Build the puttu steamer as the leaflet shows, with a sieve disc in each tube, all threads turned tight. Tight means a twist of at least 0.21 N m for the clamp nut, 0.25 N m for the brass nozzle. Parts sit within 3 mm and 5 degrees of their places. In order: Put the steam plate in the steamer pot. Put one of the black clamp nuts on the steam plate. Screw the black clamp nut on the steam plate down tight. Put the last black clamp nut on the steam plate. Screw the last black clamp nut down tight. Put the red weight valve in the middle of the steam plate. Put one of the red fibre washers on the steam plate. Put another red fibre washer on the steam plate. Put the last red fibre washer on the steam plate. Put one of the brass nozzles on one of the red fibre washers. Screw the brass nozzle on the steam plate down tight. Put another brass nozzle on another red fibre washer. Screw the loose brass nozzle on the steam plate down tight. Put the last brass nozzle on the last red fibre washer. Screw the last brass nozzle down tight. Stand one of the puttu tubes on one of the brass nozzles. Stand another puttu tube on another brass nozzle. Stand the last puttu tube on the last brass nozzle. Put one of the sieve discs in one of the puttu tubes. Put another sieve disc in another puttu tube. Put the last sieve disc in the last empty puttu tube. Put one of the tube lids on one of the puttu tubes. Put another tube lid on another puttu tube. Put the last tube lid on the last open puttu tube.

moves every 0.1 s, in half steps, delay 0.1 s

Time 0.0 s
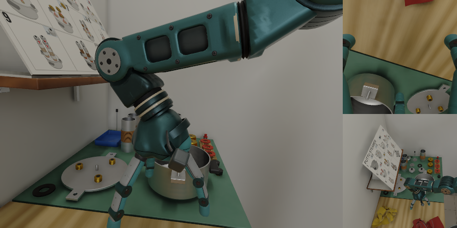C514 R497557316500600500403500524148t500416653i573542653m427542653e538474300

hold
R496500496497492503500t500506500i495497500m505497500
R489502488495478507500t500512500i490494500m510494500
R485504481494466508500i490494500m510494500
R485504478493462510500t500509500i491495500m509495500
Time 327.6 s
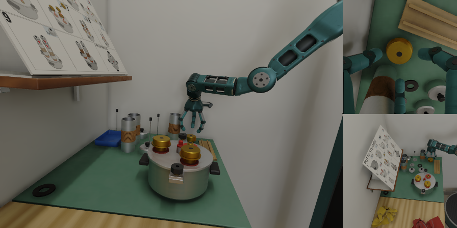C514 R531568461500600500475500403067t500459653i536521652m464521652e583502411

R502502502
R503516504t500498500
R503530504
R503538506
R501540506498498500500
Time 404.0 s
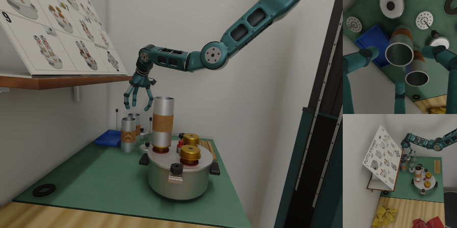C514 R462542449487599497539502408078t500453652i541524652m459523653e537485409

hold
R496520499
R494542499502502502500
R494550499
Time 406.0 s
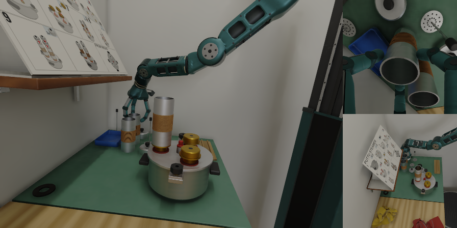C514 R460556448486599499538504408057t500464652i533519653m469518653e534482409

Rt500500501m502499499
Rt500503499i494497498m506496498
Rt500506498i490494497m511494496
Rt500509497i487493496m513493496
R500496500
R500482500
R500466500
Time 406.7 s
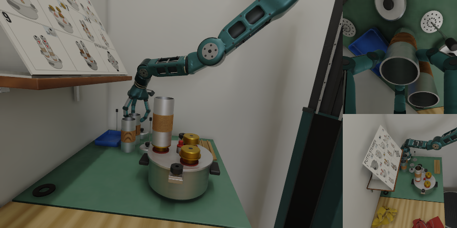C514 R460556448486599498538504407055t500465652i532519652m470517652e535483409

R500456500
R500458500
R500472500
hold
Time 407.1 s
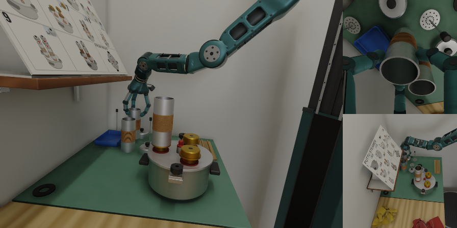C514 R460548448486599499538504408055t500465652i532519652m470517652e536484408

hold
R500498500
hold
R502494500500498500500
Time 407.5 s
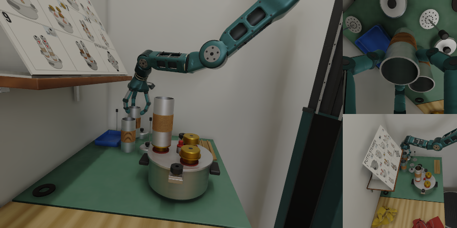C514 R460547448486599499538504407055t500465652i532519652m470517652e536484408

R508480497500490498500
R515460491500482498500
R533442480498476498500
R550434471498474498500
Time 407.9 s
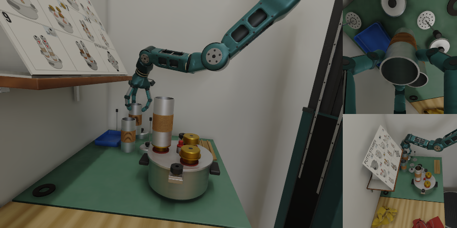C514 R463540446487599497548503412055t500465652i532519652m470517652e540488407

R561440463498476498500
R562450461498480498500
R562460459498484498500
R561466457498486498500
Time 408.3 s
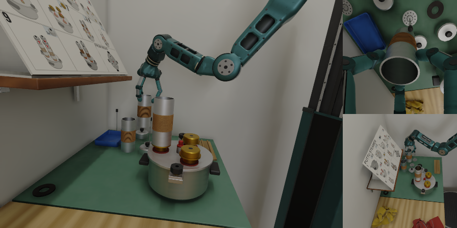C514 R476529439488599494560503420055t500465652i532519652m470517652e550496404

R561470453498486498500
R562470450498486498500
R565470444500486498500
R570470437500488498500
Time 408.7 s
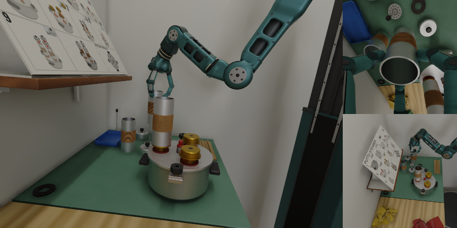C514 R489523429489599493568502426055t500465652i532519652m470517652e559501399

R571472429498488498500
R570472423498486498500
R566476415498486498500
R561478410500486498500
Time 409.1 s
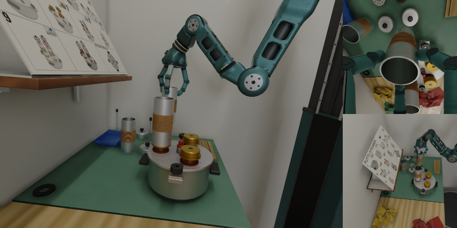C514 R503517413489599492574502433055t500465652i532519652m470517652e569505392

R553480407500488498500
R546482403498486498500
R537486398498486498500
R530488395498486498500
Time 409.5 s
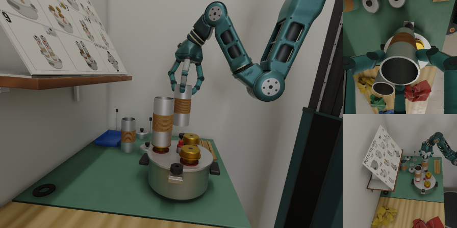C514 R513514394491599491581502441055t500465652i532519652m470517652e576507387

R524490392500486500500
R517492391500482500500
R510496393500480500500
R504498398498478500500
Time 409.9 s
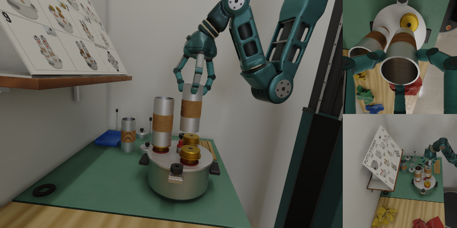C514 R517512372491599491587503451055t500465652i532519652m470517652e577507381

R500500419498476500500
R499504445500474500500
R499516472500482500500
R500524488498492502500
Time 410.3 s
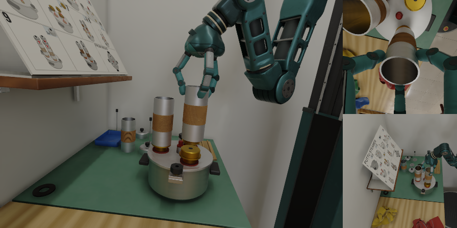C514 R517514359493599490594504465055t500465652i532519652m470517652e576507378

R502518498i489493497m511494497
hold
R500500500
hold
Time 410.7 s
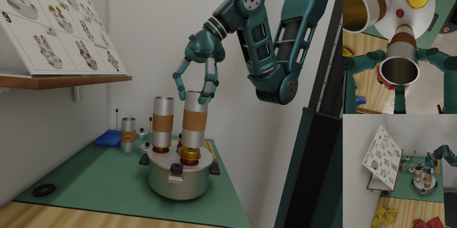C514 R517516359492599489594504466055t500465652i532519652m470517652e579507380

hold
R498506500500498498500
R496514499
R496518499
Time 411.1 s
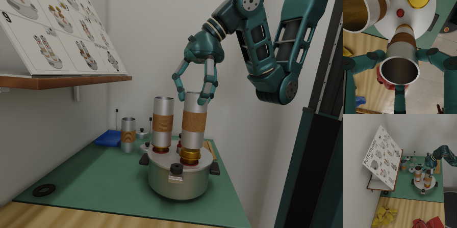C514 R517518359493599489594503467055t500465652i532519652m470517652e579507380

R498518500
R500518500
R500518500
R500518500
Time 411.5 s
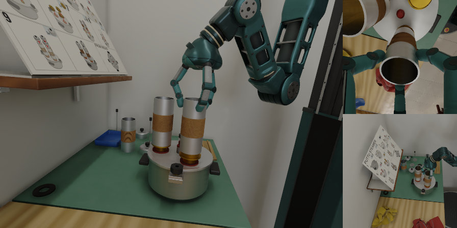C514 R516522358493599489594503467055t500465652i532519652m470517652e582508381

R500516500
hold
hold
R500502500
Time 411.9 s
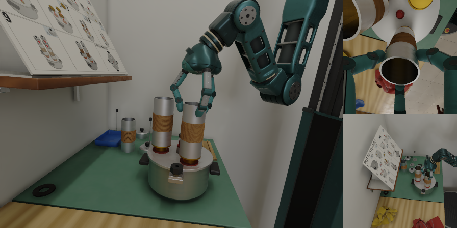C514 R516524359493599489594503467055t500465652i532519652m470517652e583508382

hold
Rt500506498i492494498m508496498
Rt500502499i497498499m503499499
Rt500499500i501500500m499500500
Rt500499500i501501500m499501500
Rt500498500i501501500m498501500
Rt500497500i502501500m498501500
Rt500494500i505503500m494504500
Ri505503500
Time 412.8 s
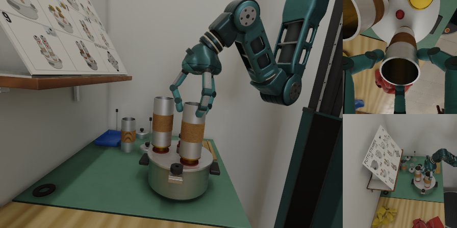C514 R516524358493599489594503467061t500461652i535520652m468519652e584508382

Ri503502500
hold
R500496500t500499500i499500500
R502480502
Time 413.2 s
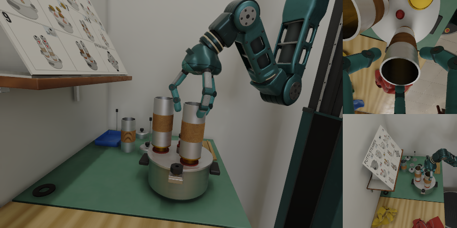C514 R516524359493599489594503467070t500457652i539522652m463522652e584508382

R503462504
R503452504
R501456504t500499501
R500472502
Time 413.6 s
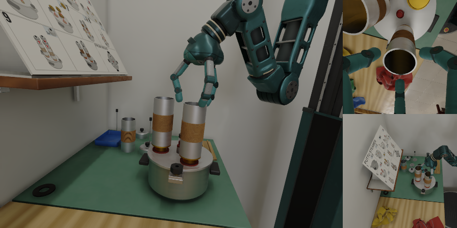C514 R517515359492599489594504467071t500457652i538522652m463522652e578507380

hold
hold
hold
R498488514498504500500t500496500i504502500m496503500
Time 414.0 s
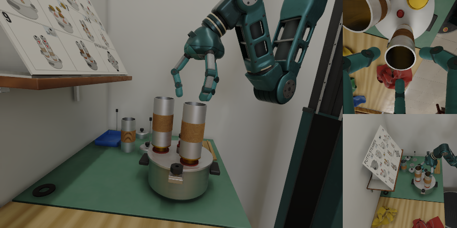C514 R517514359493599489594503467071t500456653i538522652m463522652e577507379

R494478536496508501500
R489482567494510501500
R487496590494510501500
R486508604494510501500
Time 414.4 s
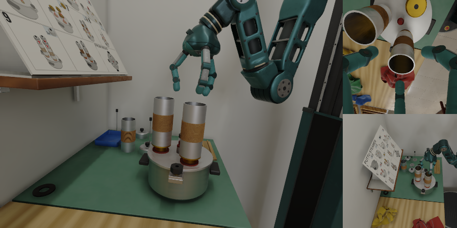C514 R515511371491599486592502461079t500452653i541524652m459524652e576507382

R482518607496508501500
R478524603498508500500
R473528600498506500500
R466532595498506500500
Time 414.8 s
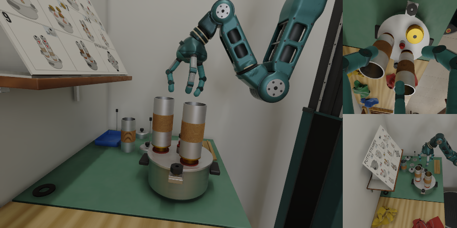C514 R512515390491598483590501457079t500452653i542524652m459524652e577507387

R460536594498506500500
R453538590498506500500
R446540585500506500500
R436540576500506502500
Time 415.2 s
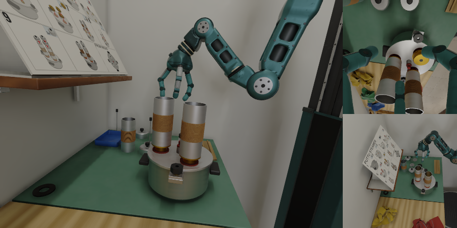C514 R502523411491598481588499453079t500452653i542524652m459524652e572506394

R429542567498506502500
R421544557498506500500
R415544547500506500500
R410544540500506500500
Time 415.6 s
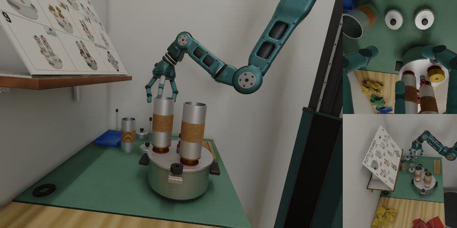C514 R486532423490597480586498449079t500452653i542524652m459524652e562502400

R406544533498506500500
R403542525498508498500
R408540518498508498500
R424530509498506498500
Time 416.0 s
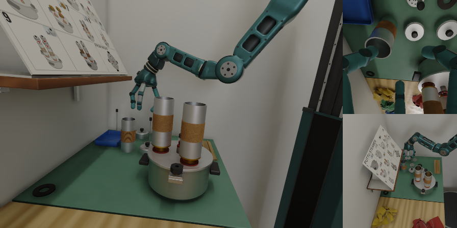C514 R467541430491597477583495445079t500452653i542524652m459524652e547493406

R446520503498506500500
R471510499498504500500
R489504498
hold
